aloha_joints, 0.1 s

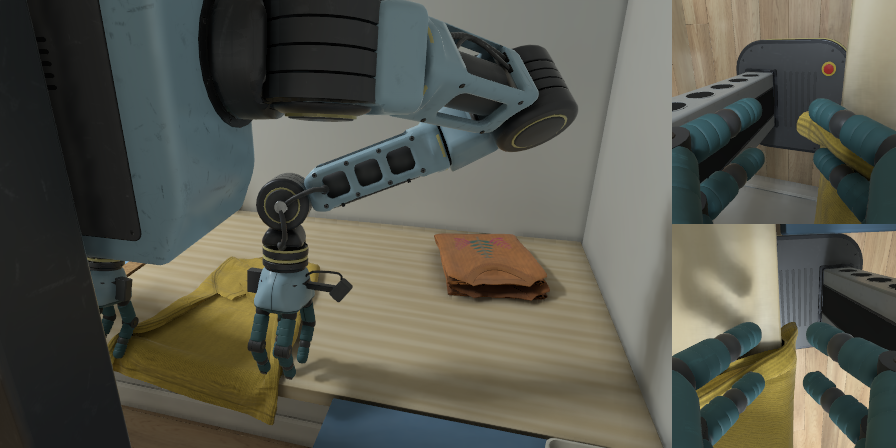R joints 78 44 -127 139 -122 67 104, 183 -133 41, -17 1 -99, -98 4 17, 26, tips 19 -21 131, 19 21 131, -19 21 131, -19 -21 131. L joints 66 45 -121 136 -121 75 96, 148 155 22, -28 10 -96, 96 -2 -28, 28, tips 19 23 131, 19 -21 131, -19 -21 131, -19 28 132. Torso joints 755. Base. Camera -325 -361 465, 89 26 -38, 27 -96 -2
[1.152, 0.793, -2.119, 2.371, -2.116, 1.309, 1.680, 0.25, 0.019, 0.023, 0.131, 0.019, -0.021, 0.131, -0.019, -0.021, 0.131, -0.019, 0.028, 0.132, 1.361, 0.761, -2.212, 2.424, -2.129, 1.165, 1.824, 0.24, 0.019, -0.021, 0.131, 0.019, 0.021, 0.131, -0.019, 0.021, 0.131, -0.019, -0.021, 0.131, 0.755, 0.000, 0.000, 0.000]

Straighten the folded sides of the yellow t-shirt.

[1.220, 0.822, -2.062, 2.434, -2.014, 1.363, 1.667, 0.24, 0.019, 0.022, 0.131, 0.019, -0.022, 0.131, -0.019, -0.021, 0.131, -0.019, 0.029, 0.132, 1.416, 0.780, -2.164, 2.459, -2.038, 1.199, 1.799, 0.23, 0.019, -0.021, 0.131, 0.019, 0.022, 0.131, -0.019, 0.021, 0.131, -0.019, -0.021, 0.131, 0.755, 0.000, 0.000, 0.000]
